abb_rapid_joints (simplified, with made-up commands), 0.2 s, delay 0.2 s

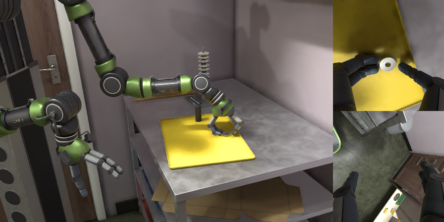R joints 4 -35 141 0 -110 1, 304 -239 904, 57 -6 -82, 82 -7 57, 126, tips 0 -75 146, 12 74 147, -12 74 147. L joints 8 10 82 20 -48 153, 624 265 806, 14 -3 -99, 97 -20 14, 36, tips 0 27 130, 12 -26 130, -12 -26 130. Torso joints 660. Base. Camera 699 -939 1435, -24 89 -39, 97 22 -7
T_ROB_R: MoveAbsJ [4.1,-35.4,140.5,-0.1,-110.2,1.2], v10, fine, tool0;
T_ROB_R: g_MoveTo 126.1;
T_ROB_R: Set_thumb [0.0,-74.9,145.6];
T_ROB_R: Set_index [11.5,73.7,146.7];
T_ROB_R: Set_middle [-11.5,73.7,146.7];
T_ROB_L: MoveAbsJ [8.2,10.3,82.2,19.8,-47.8,153.0], v10, fine, tool0;
T_ROB_L: g_MoveTo 36.1;
T_ROB_L: Set_thumb [0.0,27.3,129.9];
T_ROB_L: Set_index [11.5,-26.1,129.9];
T_ROB_L: Set_middle [-11.5,-25.8,130.1];
Set_torso [660.5];
Set_base [0.0,0.0,0.0];

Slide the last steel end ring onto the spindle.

T_ROB_R: MoveAbsJ [4.0,-35.3,140.5,-0.1,-110.2,1.2], v10, fine, tool0;
T_ROB_R: Set_index [11.5,73.6,146.8];
T_ROB_R: Set_middle [-11.5,73.6,146.8];
T_ROB_L: MoveAbsJ [8.2,10.3,82.0,19.9,-47.6,153.0], v10, fine, tool0;
T_ROB_L: g_MoveTo 13.2;
T_ROB_L: Set_thumb [0.0,15.3,129.9];
T_ROB_L: Set_index [11.5,-14.9,130.8];
T_ROB_L: Set_middle [-11.5,-14.6,130.9];
Set_base [-0.1,-0.1,0.0];
